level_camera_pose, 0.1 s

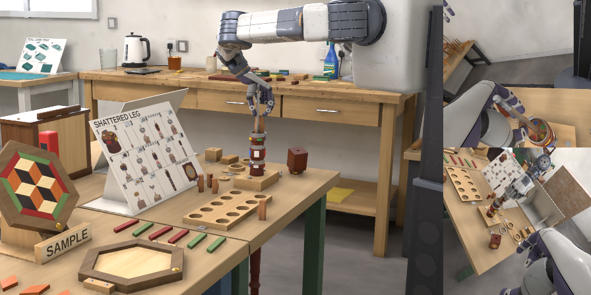R 494 217 2147, 0 100 0, -100 0 -5, 43, tips 15 7 124, 15 87 126, 6 44 74, -10 40 66, -22 39 59. L 128 358 2021, -1 98 -19, -99 -3 -13, 20, tips 15 -30 124, 24 -64 126, 6 -65 125, -10 -40 66, -22 -39 59. Base. Camera 587, 0 23 97, 100 0 0
R624554787500600500400500495043t500500500i500500500m500500500r500500500l500500500 L532589755499598481401497487020t500500500i500500500m500500500r500500500l500500500 B500500500

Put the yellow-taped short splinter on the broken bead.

Rt500499500 L532589756499598481401497487023t500503500i500497500m500497500l501500500
